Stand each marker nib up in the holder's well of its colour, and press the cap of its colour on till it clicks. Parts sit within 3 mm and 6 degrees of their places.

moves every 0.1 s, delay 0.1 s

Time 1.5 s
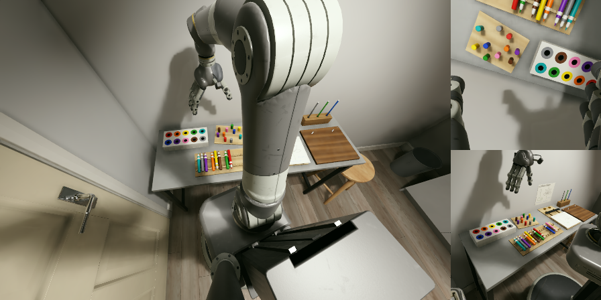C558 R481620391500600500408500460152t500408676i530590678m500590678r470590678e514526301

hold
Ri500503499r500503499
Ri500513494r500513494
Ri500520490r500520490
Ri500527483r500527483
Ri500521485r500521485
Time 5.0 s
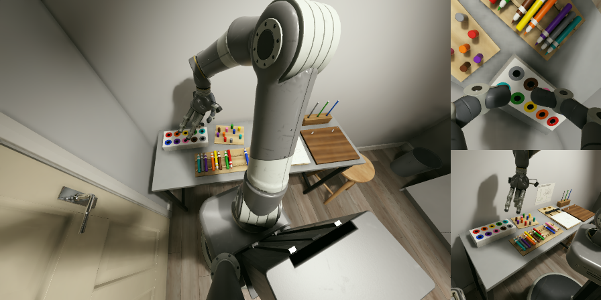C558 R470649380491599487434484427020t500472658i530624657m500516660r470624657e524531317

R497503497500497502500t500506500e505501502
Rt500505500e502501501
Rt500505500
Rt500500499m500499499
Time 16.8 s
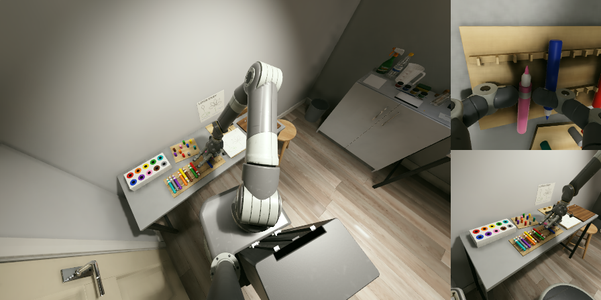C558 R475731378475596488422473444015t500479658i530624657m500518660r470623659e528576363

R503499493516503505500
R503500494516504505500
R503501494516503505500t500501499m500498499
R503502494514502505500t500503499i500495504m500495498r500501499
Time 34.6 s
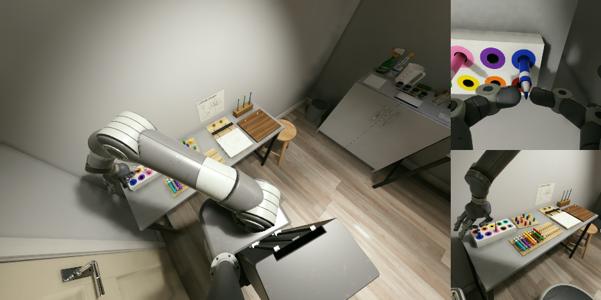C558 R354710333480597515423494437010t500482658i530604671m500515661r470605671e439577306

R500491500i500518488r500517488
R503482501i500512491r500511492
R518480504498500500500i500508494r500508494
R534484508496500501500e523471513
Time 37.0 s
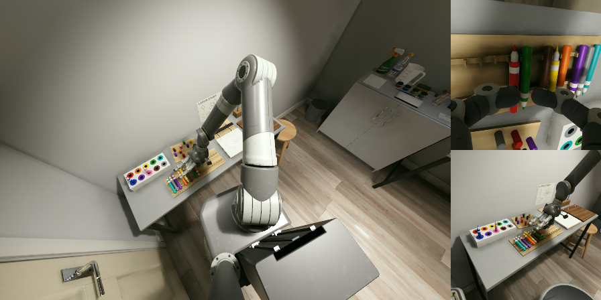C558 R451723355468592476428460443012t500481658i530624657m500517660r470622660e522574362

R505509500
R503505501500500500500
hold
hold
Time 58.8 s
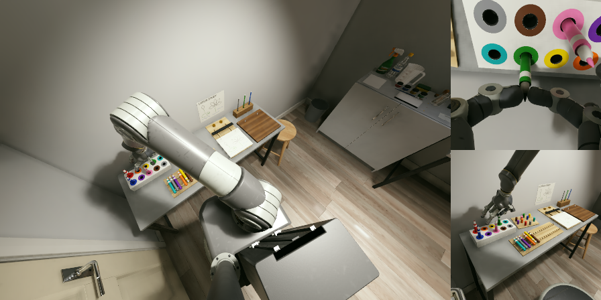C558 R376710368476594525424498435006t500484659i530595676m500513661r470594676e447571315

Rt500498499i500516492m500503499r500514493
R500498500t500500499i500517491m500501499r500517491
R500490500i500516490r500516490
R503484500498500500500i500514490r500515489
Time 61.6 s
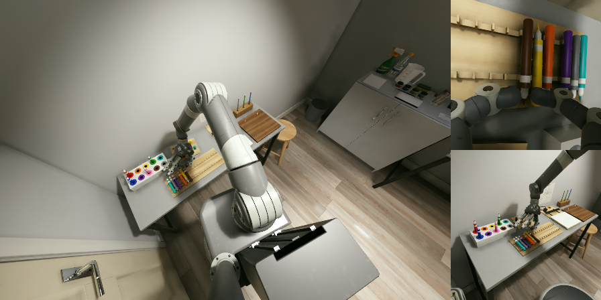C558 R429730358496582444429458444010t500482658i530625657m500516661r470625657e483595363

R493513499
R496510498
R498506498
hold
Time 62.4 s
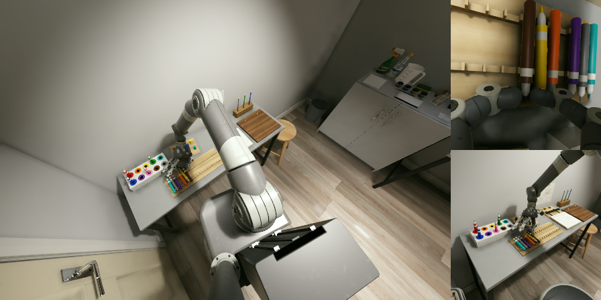C558 R427734358496583444429458444004t500485658i530625657m500512660r470625657e481599363

Rt500501500m500499500
Rt500500499i500498502m500497498r500498502
Rt500501498i500493506m500496497r500493506
Rt500502498m500495497r500493506
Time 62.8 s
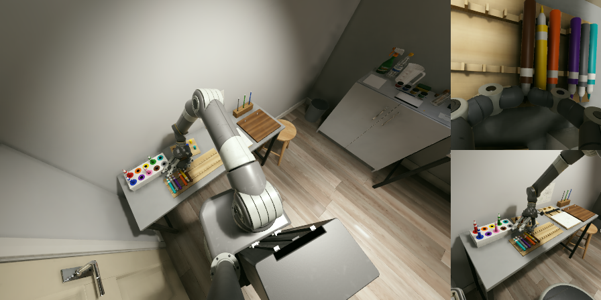C558 R427734358495583444429458444004t500485658i530623659m500512660r470623659e481599363

R502494501i500492506m500496498r500492506
R505487503501500500500i500492506r500492506e502485497
R507478502505501498500i500492506r500492506
R507472500508502497500i500493505r500492505
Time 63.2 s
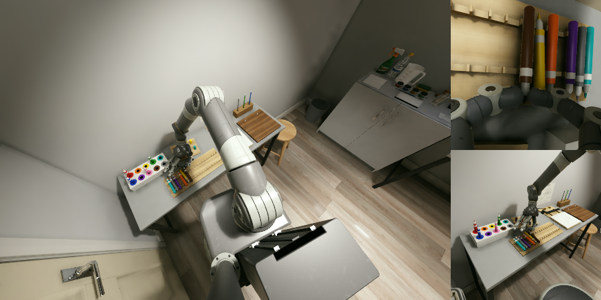C558 R429729358496584447428460443004t500485658i530613667m500512660r470613666e482592361

R508469498511502495500
R509470496513502494500r500495503
R508473492513502495500
R507477489512501495500
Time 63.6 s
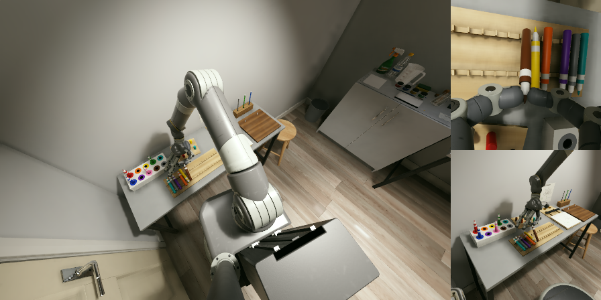C558 R433716357500593463424477440004t500485658i530609669m500512660r470606670e480572351

R505482487511501495500i500498501m500496499
R504486486510501496500
R502491489507500497500
R501496493i500498501m500496498r500499500
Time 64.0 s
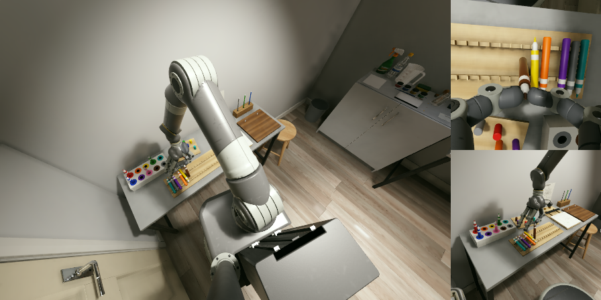C558 R434710352505597477422490439004t500485658i530606671m500512660r470605671e476560339

R501499497501499499500
hold
hold
hold
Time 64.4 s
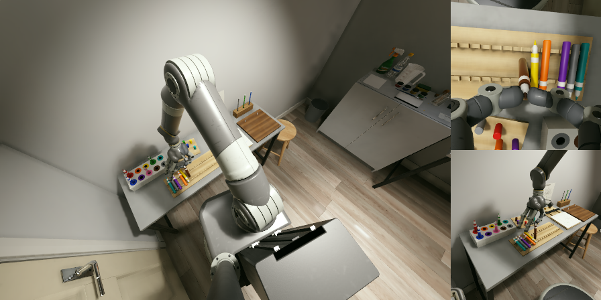C558 R435710351506597478422491438003t500485658i530605671m500512660r470604671e475559338

R498489501t500503498m500495497
R493478501501499500500t500505497i500497501m500492495r500498502
R478474502502495502500i500495503r500495503
R462476503503491504500t500506497i500493503m500491495r500493504
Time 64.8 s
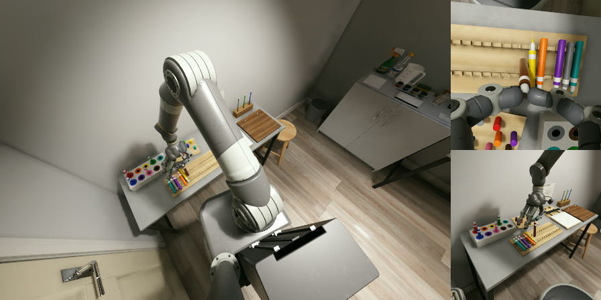C558 R430702352506598480424491435003t500485658i530602672m500512660r470603672e476555335

R452482504505489504500i500494503r500494503
R448487505505488505500i500495502r500495502
R447493505505488506500
R447498505506488506500
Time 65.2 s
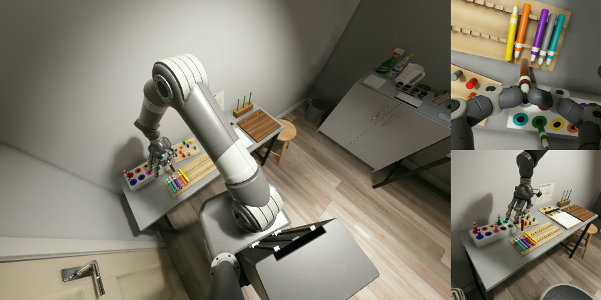C558 R408696354501599488438491422003t500485658i530596675m500512660r470596676e470558331

R448501505506488505500e476516493
R452501504505489505500e478516494
R464500503504491504500
R478500503503494503500
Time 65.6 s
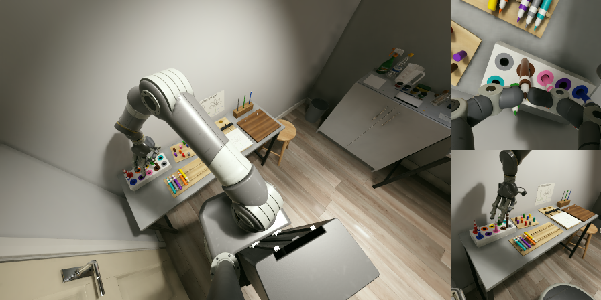C558 R388696356497600495452494412003t500485658i530596675m500512660r470595676e460565329

R490500502
hold
R500500500500500501500
hold
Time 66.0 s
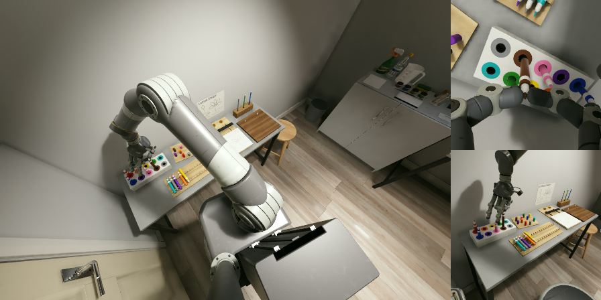C558 R384696357495600496454494411003t500485658i530596675m500512660r470595676e459566329

hold
R501502499502500500500
R500504498504500500500
R500506498
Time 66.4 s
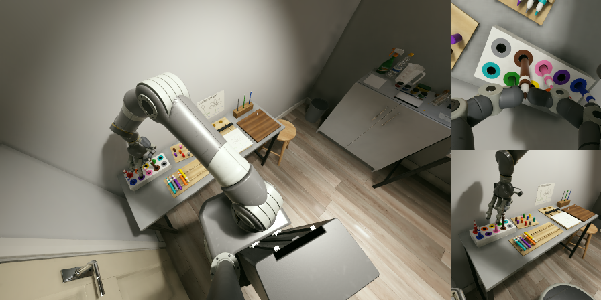C558 R384697356495600499454496411003t500485658i530596675m500512660r470595676e458565328

R500507500502500499500
R501510501
R500512499
R500517499
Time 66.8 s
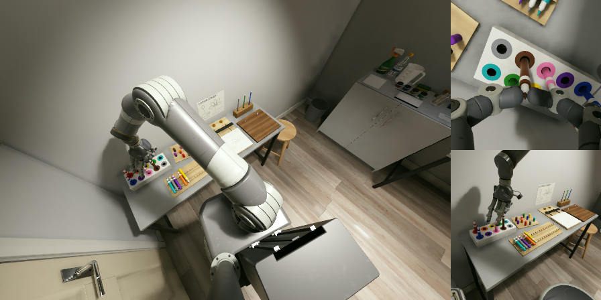C558 R385702356496600500454498411003t500485658i530596675m500512660r470595676e456568327

R500520500
R500518501
R500513500t500504498i500499501m500493496r500499500
R501507500t500501499i500499500m500498499r500499500
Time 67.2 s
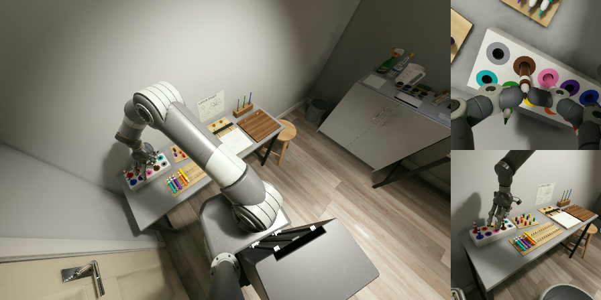C558 R384709356496600500454498411003t500485658i530596676m500512660r470595676e454572329

R501503500t500499500i500500499m500501500r500501500
Rt500498500i500501500m500502500r500501500
Rt500497500i500501500m500503500
Rt500498500i500511495m500503500r500512494
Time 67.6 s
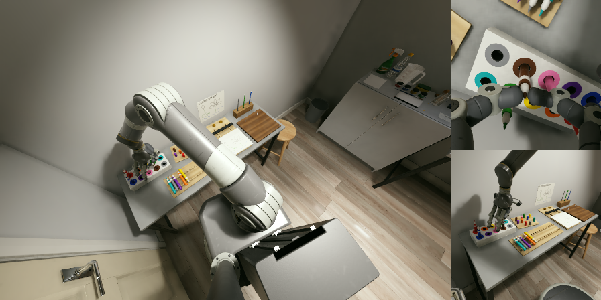C558 R385710356496600500454498411006t500483658i530596675m500513660r470595676e454573329

Ri500519489r500517491
R500498500t500498500i500520488m500503500r500517490
R500491500i500516489m500502500r500516489
R503484500499500501500i500511492r500513490
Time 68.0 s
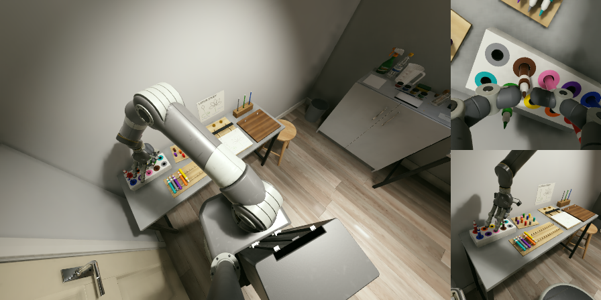C558 R385708356496600500454498411011t500482658i530617663m500516660r470615665e455572329

R517488497497503502500i500507494
R532497493494507504500r500505496
R542504490492510505500i500503498
R547507490491510505500i500504496
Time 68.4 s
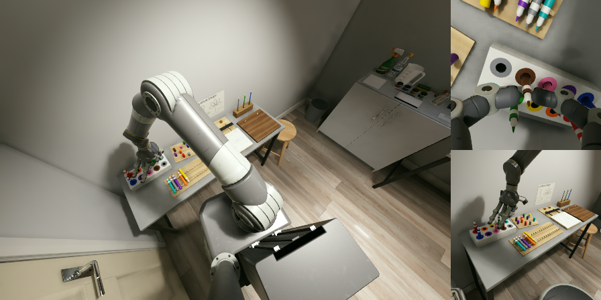C558 R396706353490599494447489416012t500481658i530622659m500517660r470624657e465564333

R548509489491510506500i500502498
R548510489491510506500i500501499
R547512490491510505500r500502498
R545516490491510505500
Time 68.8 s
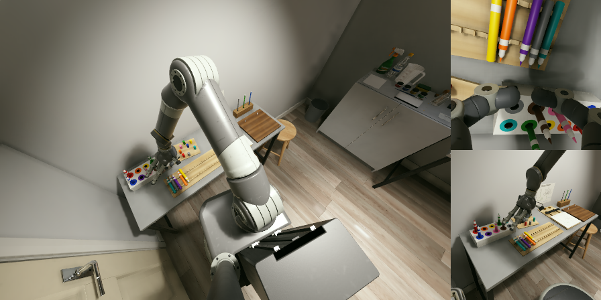C558 R417711348480597484436474428012t500481658i530625657m500517660r470623658e482561344

R542523490491510505500
R538527492492508505500
R530526494494506504500
R521522495496505503500
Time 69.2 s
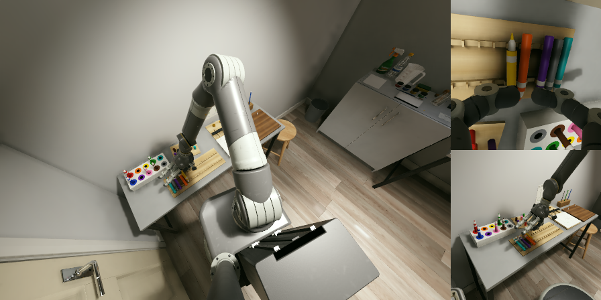C558 R433721344470592476430462440012t500481658i530624657m500517660r470623659e499570357

R512515497
R506508498499501500500
R502503499
hold
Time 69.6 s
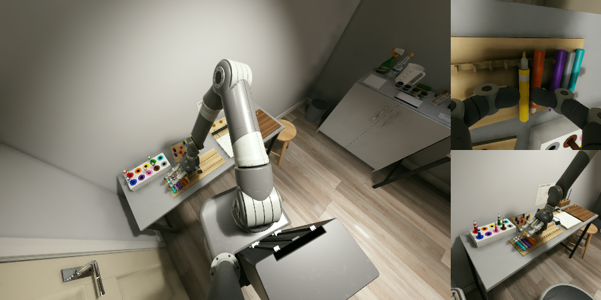C558 R437726343468592475429460443012t500481658i530624657m500517660r470623659e503574361

R500500500
hold
R500501500
R498507498500498500500
R496514497500497500500
R496515497500498500500
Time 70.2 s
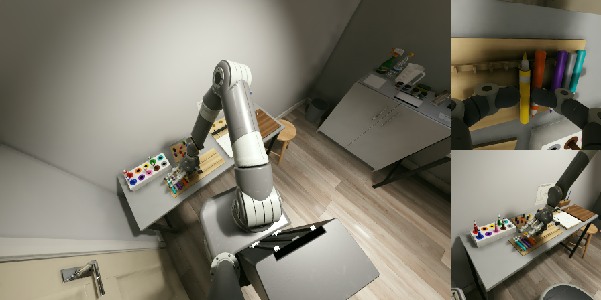C558 R436728343469592474430460441012t500481658i530624657m500517660r470623659e501577362

R497513497500499500500
R497511497
R497509497
R498505499
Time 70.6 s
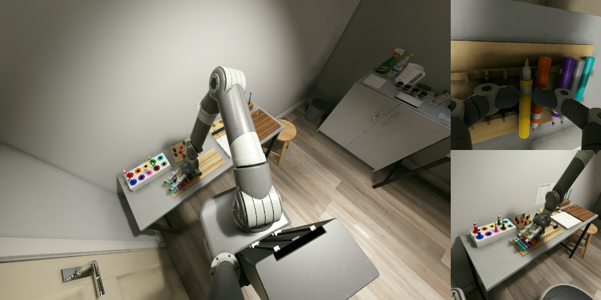C558 R435734342469592474431460440012t500481658i530624657m500517660r470623659e498582363

hold
hold
Rt500505500m500495500r500502498
hold
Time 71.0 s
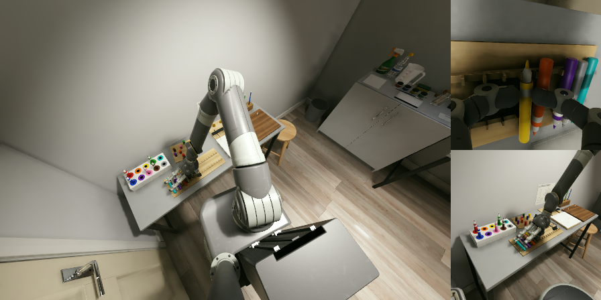C558 R434734341469592474431460440011t500482658i530624657m500515660r470623659e498582363

Rt500505500m500495500
Rt500500499m500498499
Rt500502498i500497503m500494497r500501499
Rt500504497i500493506m500491495r500497503
R498499502499500499500t500506496i500493506m500490494r500493506
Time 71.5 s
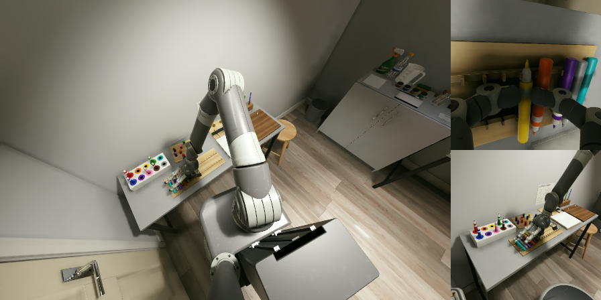C558 R434734341469592474431460440008t500483658i530623658m500514660r470621660e498582363

R495496506498500498500i500492506r500491507
R492495509496501497500i500492506r500491506
R492496509493502494500i500492506r500494505e488501497
R494498507492502493500i500492505r500494504e486503497
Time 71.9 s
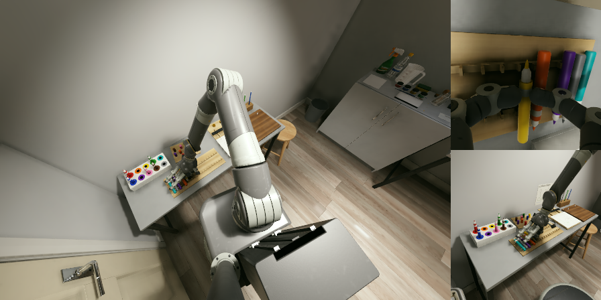C558 R432733344473591470428460443008t500483658i530613666m500514660r470611668e495582362

R495499504493502495500i500492505r500492505e489505498
R498500502495502496500i500492505r500494504e494505500
Ri500492504r500496502
R499500500499500499500t500503498i500498501m500495497r500501500
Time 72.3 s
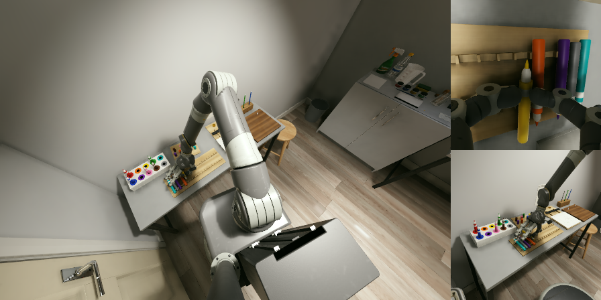C558 R431732345479590462424460449008t500483658i530604672m500514660r470604673e492583362

R499500501t500501500i500504497m500499500r500503498
Rt500498500m500502500
hold
Ri500503498m500503500r500501499
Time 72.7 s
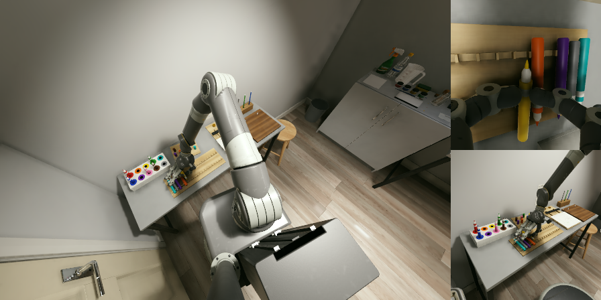C558 R430732346479590461423461449009t500482658i530605671m500515660r470602674e492584362

Ri500510494r500513491
Ri500512492m500501500
R500499499501500500500i500513491r500522484
R501499499503501501500i500509492
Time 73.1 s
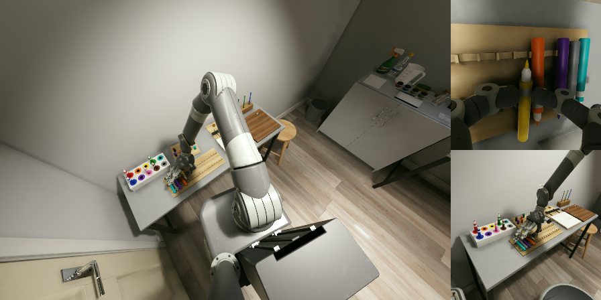C558 R430732346479590462423461449013t500481658i530616664m500517660r470607671e491583362

R501498498506502502500i500506495
R502497497510502503500i500502498r500508493
R503497495514503504500i500505496
R504498494516504505500
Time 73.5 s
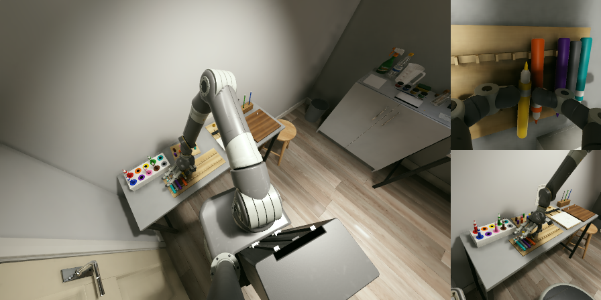C558 R431732345475593473423464447013t500481658i530621660m500517660r470621660e490577358

R505498493517504505500i500503497
R505499493517504505500r500503497
R504500492516504504500
R503502493515504504500r500503497
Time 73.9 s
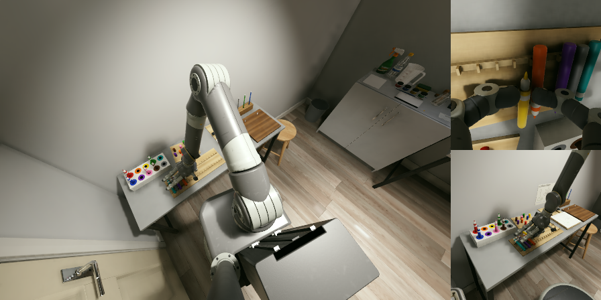C558 R433731342467594498422472444013t500481658i530625657m500517660r470622659e481571351

R503503494513503504500t500501499i500499501m500498499r500502498e477504489
R503503495509502502500t500503499i500493506m500495498r500499501e485506494
R502502497505501501500t500501499i500499500m500498499r500503498e491504497
Rt500502499i500496503m500497499r500500499
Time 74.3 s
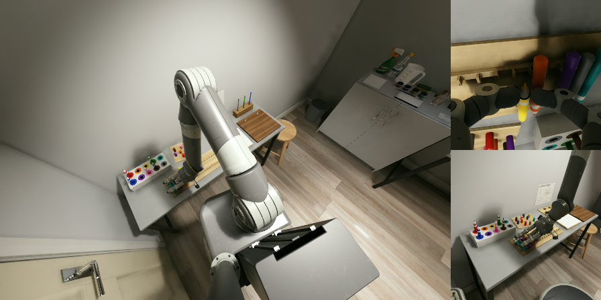C558 R434732340463592515421478443009t500482657i530621660m500514659r470621661e474572348

Rt500500501i500504497m500501501r500504497
Rt500500501r500504496
Rt500504501m500496501r500505495
Rt500505500
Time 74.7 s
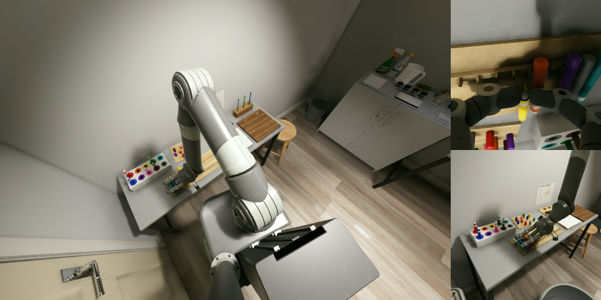C558 R434732340463592516421478443008t500483658i530625657m500514660r470622660e474573348

Rt500505500m500495500r500503497
Rt500500499m500499499
Rt500501498i500498501m500496497r500503497
Rt500502498i500495505m500495497r500499501
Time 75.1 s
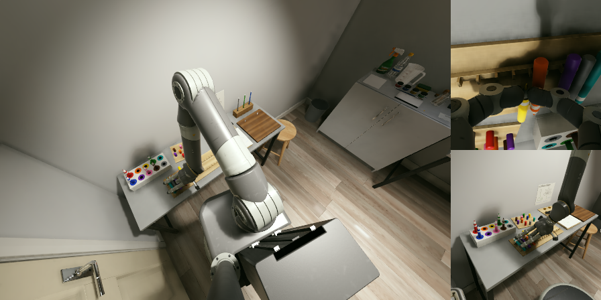C558 R434732340463592516421478443003t500485658i530624657m500512661r470620661e474573348

R501497501500499500500i500493506r500497503
R502493501500497500500i500492506r500496503
R501486503500497500500i500492506r500496503
R500479506500498498500i500493505r500497502
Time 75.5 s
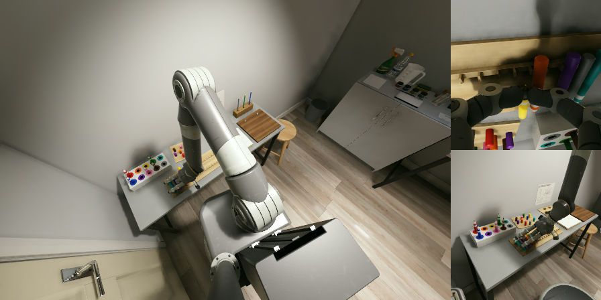C558 R434730341463592515423478441003t500485658i530616664m500511660r470615665e476569347

R498473509499498495500i500492505r500496503
R495469512499499492500
R492470514499500492500i500495503r500496502
R490477514499500493500i500496502r500499501
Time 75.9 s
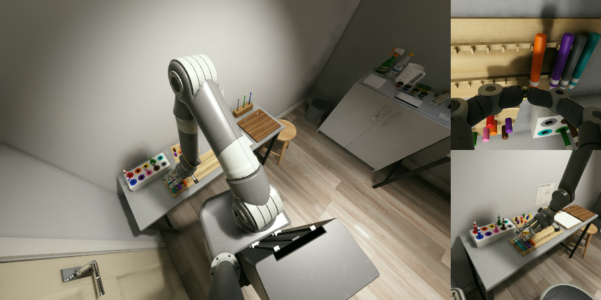C558 R433718345470594513422484439003t500485658i530607670m500511660r470612668e476555334

R489483514500499494500r500498501
R487487515500499495500
R487490513499500496500r500499500
R490494510500500497500r500498501
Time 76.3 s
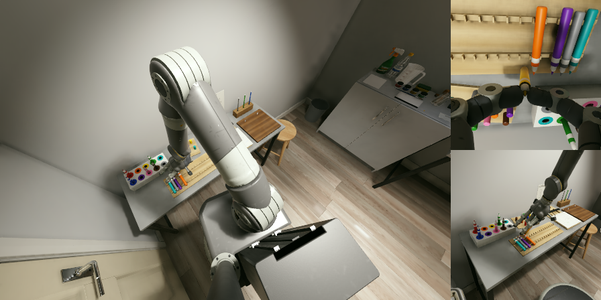C558 R428710351477597512422489438003t500485658i530604672m500511660r470609669e472551325

R495497506500500498500r500497502
hold
R500500500
R500500500
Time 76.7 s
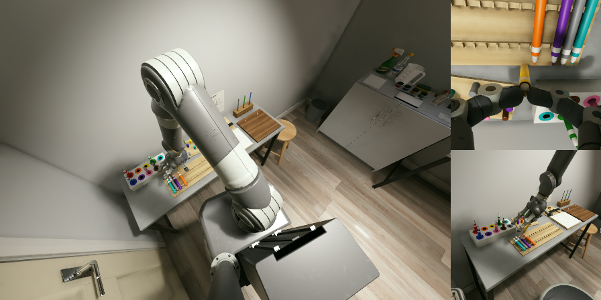C558 R426709353480597511422491439003t500485658i530604672m500511660r470606671e471551323

hold
R500494500t500505497i500499501m500493496r500499500
R500485500t500506497i500496502m500491495r500497501
R494475501500497499500i500494503r500496502
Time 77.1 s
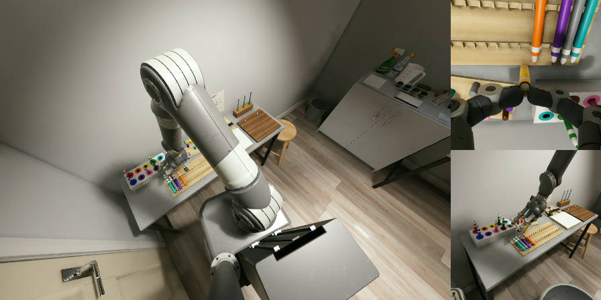C558 R426707353480597512422491439003t500485658i530603672m500512660r470605672e472549321

R484465502500492497500i500494503r500493503
R474461503500488496500i500495502r500493503
R468463503499485495500i500496502r500494503e498492482
R466466504499484494500
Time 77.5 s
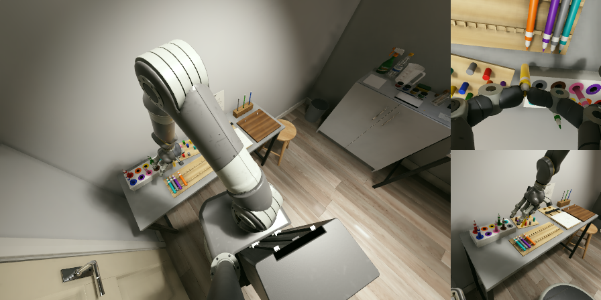C558 R418692354482598509431494428003t500485658i530596675m500512660r470597675e473543313

R465469505499484494500
R465472504499484495500
R466475504499484495500
R466478504499483495500
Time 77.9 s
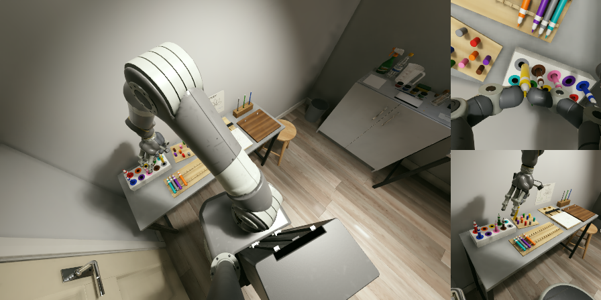C558 R402679356489599504451498413003t500485658i530595676m500512660r470595676e470545312

R465480503499483495500
R465484503499484495500
R466489504499484495500
R466500504499484495500
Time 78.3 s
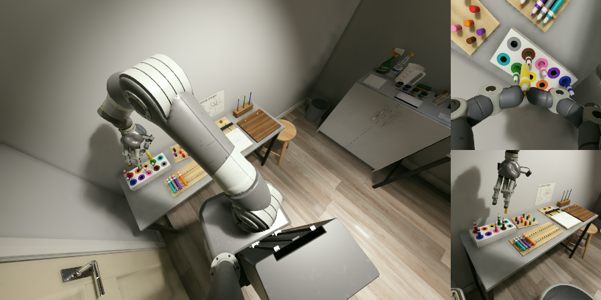C558 R387671358497600500475500403003t500485658i530595676m500512660r470595676e462553315

R465514504500484495500
R467528503500485495500
R471538502500487496500
R477541503500489498500
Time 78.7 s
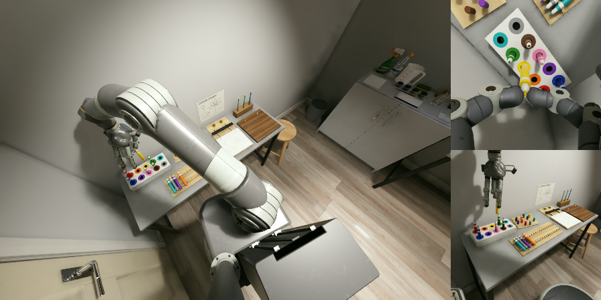C558 R373679359506600499498499400003t500485658i530595676m500512660r470595676e448572319

R483538502500491499500
R488529501500494499500
R493518501500497500500
R497510501
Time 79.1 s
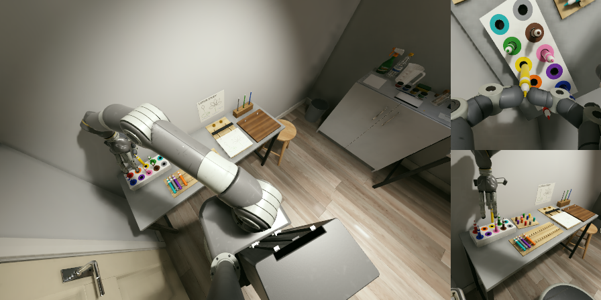C558 R366694360509600499510498401003t500485658i530595676m500512660r470595676e442586321

R499506501500499500500
R499503501500499500500
R499501500
R500500500
